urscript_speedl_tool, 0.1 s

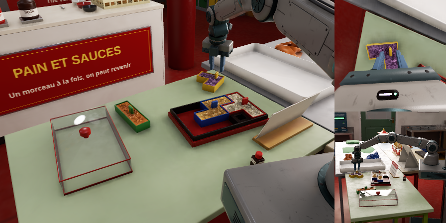R 197 459 1001, 9 99 14, 85 0 -53, 33. Base. Camera 536, -1 56 83, 100 2 0

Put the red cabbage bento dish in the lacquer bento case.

speedl(in_tool([-0.015, 0.003, 0.072, 0.01, 0.06, -0.04]), a=5)
rq_move(180)
set_base([0.000, 0.000, 0.00])
